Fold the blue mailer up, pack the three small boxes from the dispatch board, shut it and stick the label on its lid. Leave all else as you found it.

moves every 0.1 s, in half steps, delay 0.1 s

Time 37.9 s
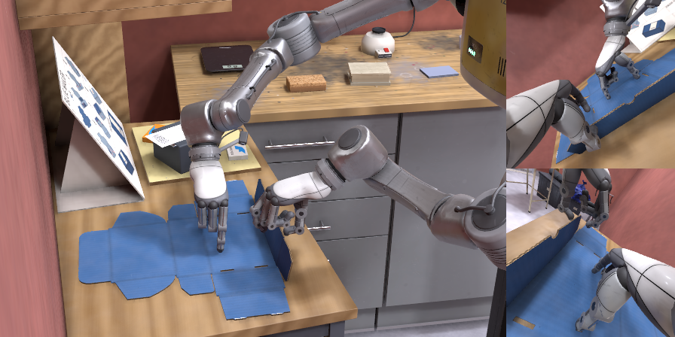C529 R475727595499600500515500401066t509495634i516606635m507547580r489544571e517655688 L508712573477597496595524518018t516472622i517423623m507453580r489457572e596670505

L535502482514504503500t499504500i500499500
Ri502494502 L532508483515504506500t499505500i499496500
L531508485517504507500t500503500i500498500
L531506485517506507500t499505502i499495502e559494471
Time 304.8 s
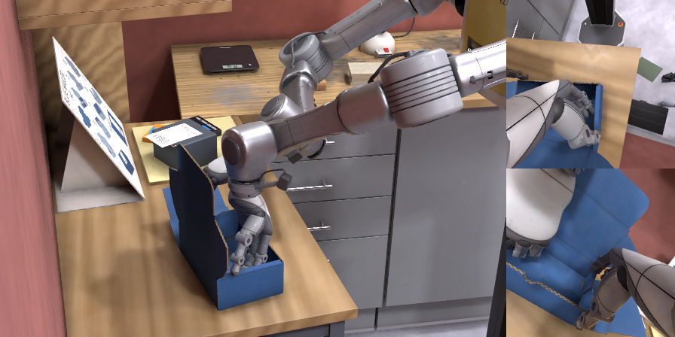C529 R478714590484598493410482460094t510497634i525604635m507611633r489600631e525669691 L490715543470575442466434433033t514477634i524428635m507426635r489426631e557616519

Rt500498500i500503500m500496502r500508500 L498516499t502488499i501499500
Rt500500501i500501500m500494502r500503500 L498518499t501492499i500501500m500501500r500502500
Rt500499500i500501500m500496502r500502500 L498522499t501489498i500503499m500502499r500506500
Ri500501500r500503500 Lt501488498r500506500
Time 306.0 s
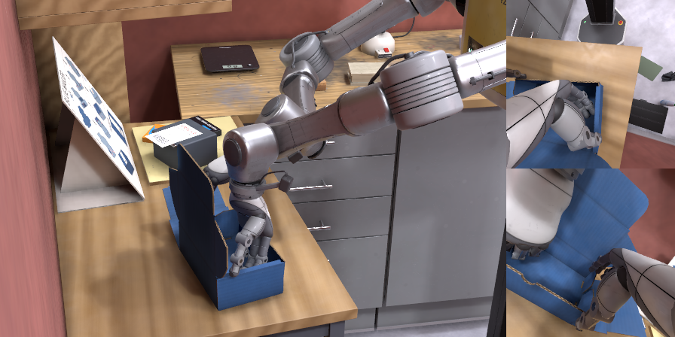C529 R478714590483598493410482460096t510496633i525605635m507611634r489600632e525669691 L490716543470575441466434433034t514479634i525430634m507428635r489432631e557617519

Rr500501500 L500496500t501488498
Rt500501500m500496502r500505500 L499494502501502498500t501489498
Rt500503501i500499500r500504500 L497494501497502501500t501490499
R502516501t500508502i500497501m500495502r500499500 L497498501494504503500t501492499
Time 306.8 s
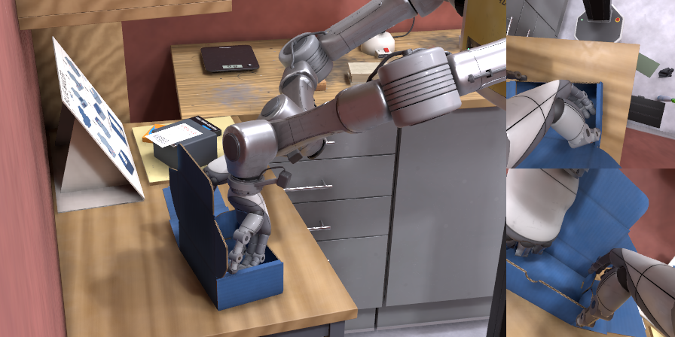C529 R478714590483598493410482460087t510501635i525598636m507611634r489600632e525669691 L488714543466572439466430437026t515472634i525430634m507428635r489432631e557616520

Rt500509501i500499500m500492502 Lt500495499
Rt500509501 Lt500495499
Rt500509501 Lt500495499m500501500
Rt500509500 L502502496t500497500
Rt500509500 L502502496501500498500t500498500i500501500
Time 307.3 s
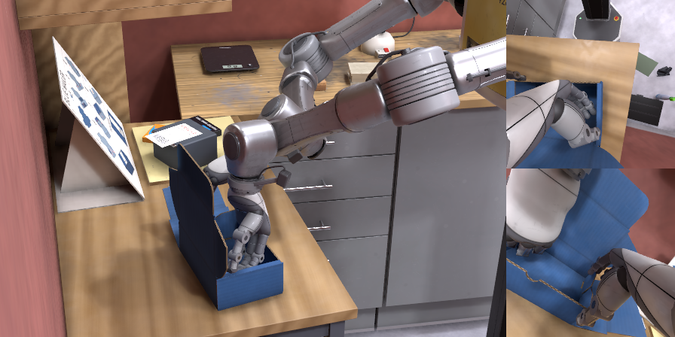C529 R478714590483598493410482460086t510502635i525596637m507611634r489600632e525669691 L488714543466571439466430437025t515471633i525430635m507429634r489433631e557616520

Rt500509500 L503500495504500497500t500499500i500500501m500499500
Rt500510501i500499500m500491502r500499500 L503500495504500497500t500499500i500499500
R500516500t500509501 Lt499500500m500499501
Rt500509501r500499500
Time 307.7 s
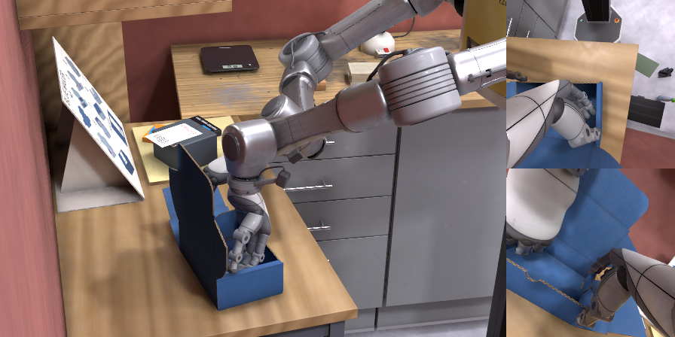C529 R477714590483598493410482460085t510501634i525596636m507611634r489599632e525669691 L488714543467573440465432436026t515471634i524430635m507428635r489433631e557616519

Rt500509501 L500504496t500501500
Rt500510501 L499506497
Rt500510500 L501508498
Rt500510500 L501510498
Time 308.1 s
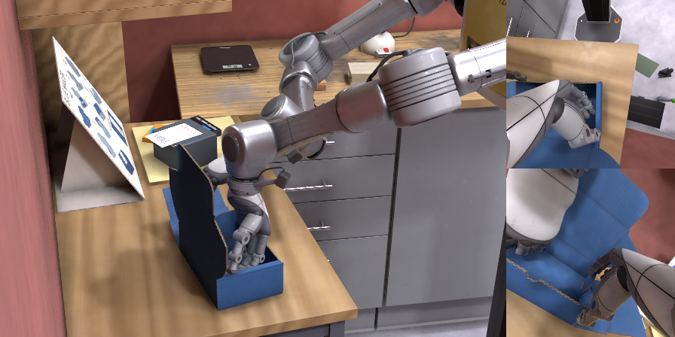C529 R477714590483598493410482460085t510502635i525596636m507611634r489599632e525669691 L488714543467573440465431436028t515474634i524430635m507428635r489433631e557616520

Rt500510500 L501512498e496504507
Rt500509501 L499514497t500496500
Rt500507501i500501500 L499516497r500499500
Rt500505501i500502500m500492502 L499518497t501495500i500498501m500499500r500496500
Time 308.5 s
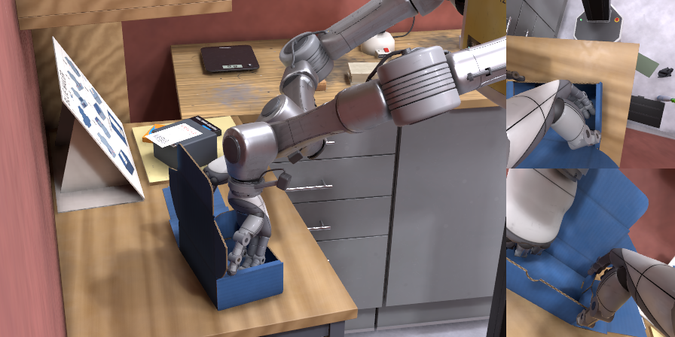C529 R478714590483598493410482460085t511502635i525596637m507611634r489599632e525669691 L489716543467572439466431436033t514478634i524430635m507428635r489432631e557616520

Rt500506501i500501500m500491502 L496520498t501495500i500497501m500498500r500494500
Rt500509501i500499500 L496520498r500494500
Rt500510500i500498500m500490502 L498520499t502489499
Rt500510500 L498520499t502489499i500502500m500501500r500501500
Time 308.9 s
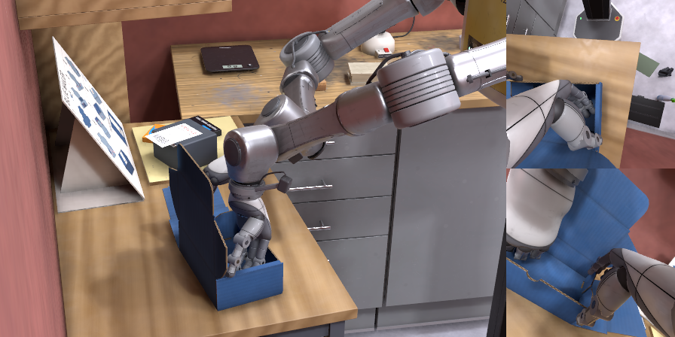C529 R478714590484598493410482460085t511502635i525596636m507611634r489599632e525669691 L489717543466572439466430437041t513484635i524427636m507426635r489426631e556617521

Rt500509500 L496520498t502484498i500505499m500503499r500505500
Rt500509501 Lt502483498r500507500
Rt500508501m500490502 Lt502482498
Rt500507501 Lt502482498
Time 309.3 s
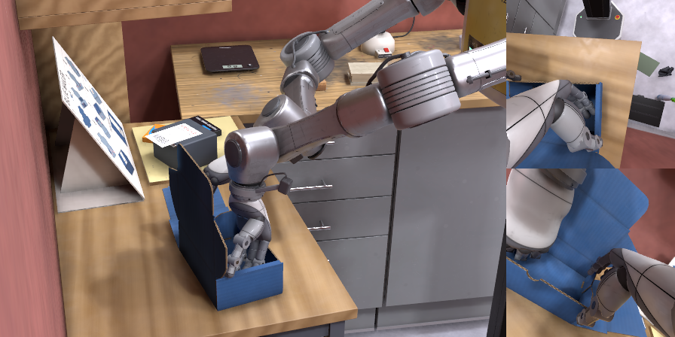C529 R478714590483598493410482460084t511503635i525595637m507612634r489599632e525669691 L488717543466571439467430437040t513486634i524430635m507429635r489433631e556618521

Rt500509500 Lt502482498
Rt500509500 L498514499t502482498
Rt500509500 L498510499t502482498
Rt500509501 L497508501t502482499
Rt500508501r500499500 L499506502t502483499
Rt500507501i500501500m500491502 L499506502t502483499
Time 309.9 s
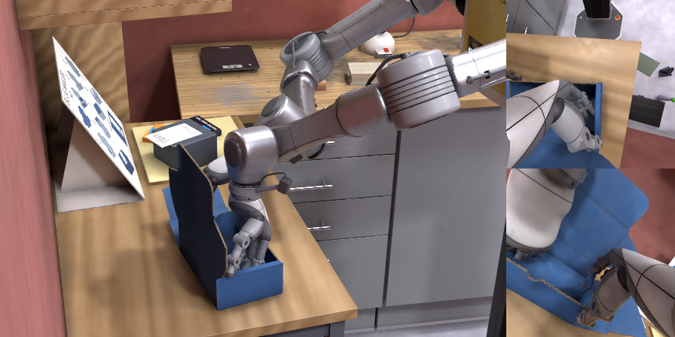C529 R478714589483598493410482460085t511502635i525595637m507611634r489599632e525669691 L488717543466572439466430437038t513485634i524431635m507429635r489433631e556617521

Rt500509500 Lt502484498
Rt500510500i500499500m500491502 L499510502t502484498
Rt500510500 L499512502t502484498
Rt500509501 L499516502t502484498
Rt500506501i500502500m500491502 L499518502t502484498
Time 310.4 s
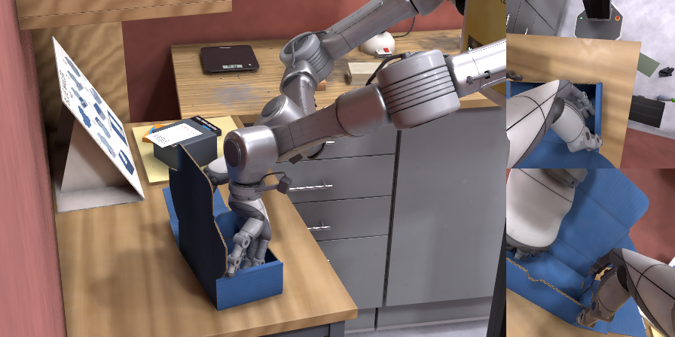C529 R478714590483598493410482460084t511502634i525594636m507611634r489598632e525669691 L488717543467572439466431436039t513485634i524431635m507429635r489433631e556618521

Rt500504500i500503499m500492501 L499520502t502483499
Rt500504500m500491502 L499520502t502482499
Rt500509500i500499500m500490502 L499520502t502482499
Rt500506500i500499500m500491502 Lt502481498
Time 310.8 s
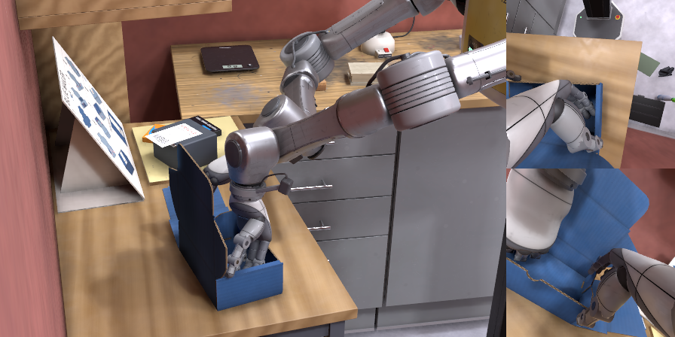C529 R478714590484598493410482460085t511502634i525596636m507612633r489598632e525669691 L489718543466571439467430437041t512488634i524432635m507429635r489433631e556618521

Rt500504500i499500500r500499500 Lt503480498
Rt500502500i500502500 Lt503480498
Rt500501500i500503500m500492502 Lt503480499
Rt500501500 L496510498506502494500t503480499
Rt500501500 L496502498t503480499
Rt500501500i500501500 L497496496t502480498
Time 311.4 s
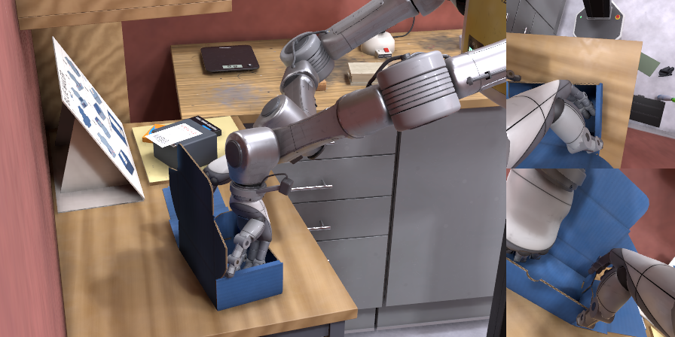C529 R478714589484598493410482460088t510501634i525599636m507611633r489597632e525669691 L489717543467572439467431436040t512487634i524431635m507429635r489433631e557618521

Rt500501500 L497494496505502496500t502482498
Rt500501500 L498490499505502496500t502485498
L500486500t501487498
L499490502498502499500t501489498
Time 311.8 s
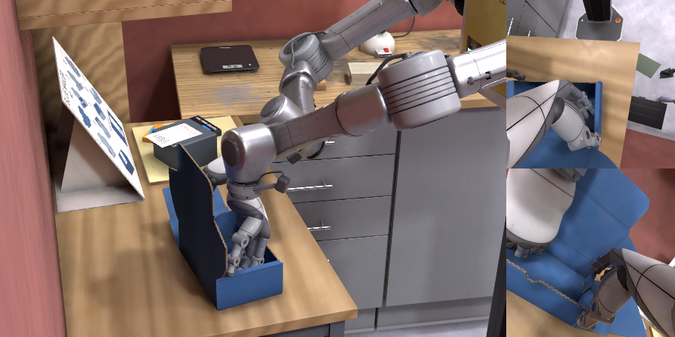C529 R477714589483598493410482460089t510499633i525599636m507610633r489597632e525669691 L488715542467574441465433435032t514477634i524430635m507429635r489433631e557616519

L498496504494502503500t501492499i500503499m500501500
L498502504494500503500t500494499r500501500
L499506502t500495500
L500510500t500495500i500502500m500501500
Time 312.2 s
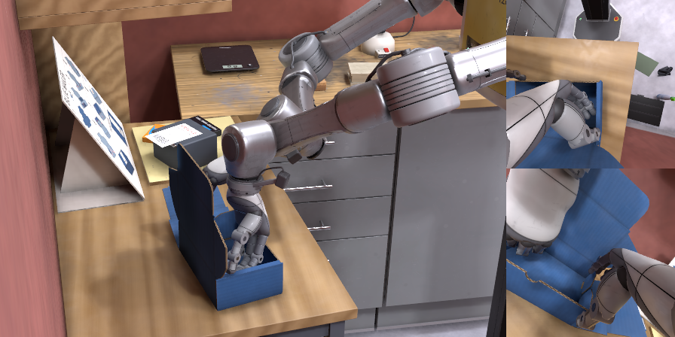C529 R477714589483598493410482460089t510500633i525599636m507610633r489597632e525669691 L487714543466571439466430437025t515472633i524432634m507430635r489434631e557616520

L500512500497502501500t500495499
L500514500t500494499
L498516499t500494499
L498518499500500500500t500493499e495508509
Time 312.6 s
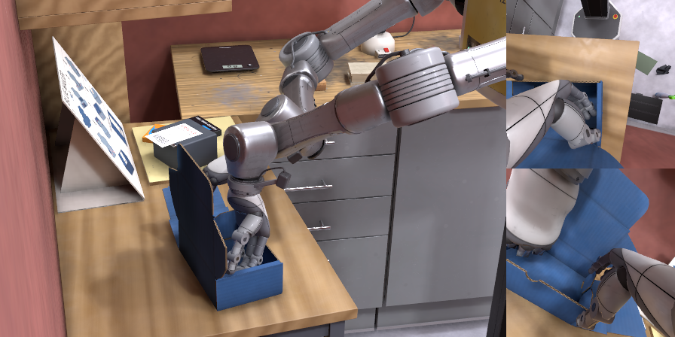C529 R477714589484598493410482460089t510500633i525599636m507611634r489597632e525669691 L488715543465570438466429439026t514475634i524433635m507431635r489434631e556617521

L497520496t501492499
L497522496500500500500t501491499
L499524493498500499500t501490499i500501500r500501500
L499526493t501489499
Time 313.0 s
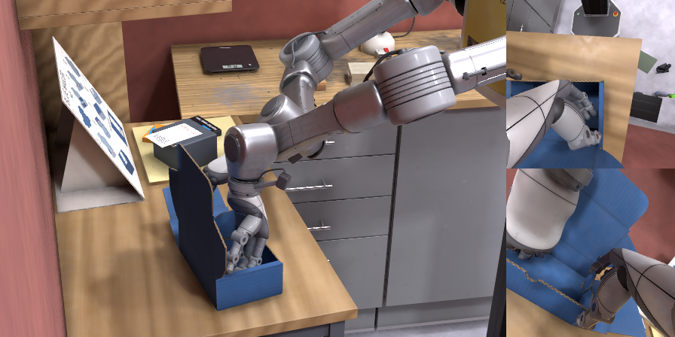C529 R477714590484598493410482460089t510500633i525599636m507611634r489597632e525669691 L487717544464568436467426441031t514479634i524433635m507431634r489434631e555617523

L499526490501500498500t501487498
L497528489501500498500t502486498
L499528490t502485498
L499528490502500496500t502483498
